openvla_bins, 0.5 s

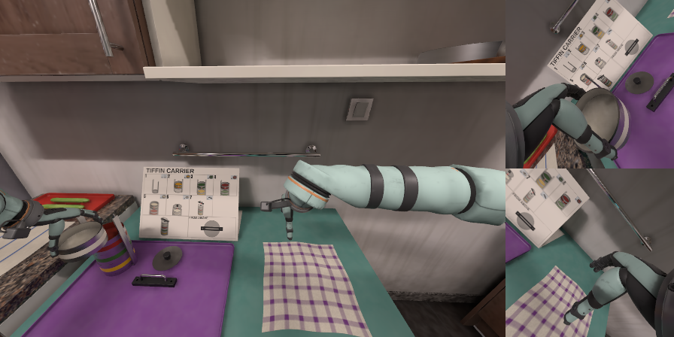R 93 144 459, 1 90 43, 4 -43 90, 81, tips 13 -10 103, 18 89 104, 3 90 105. L -474 186 461, 2 90 43, -21 42 -88, 81, tips 13 15 101, 18 -94 100, 3 -93 104. Base. Camera 575, -1 -90 -43

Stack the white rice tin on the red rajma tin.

128 128 128 128 128 128 255 128 128 128 128 128 128 128 128 128 122 126 134 128 127 128 255 128 128 128 128 128 128 128 128 128 128 128 128
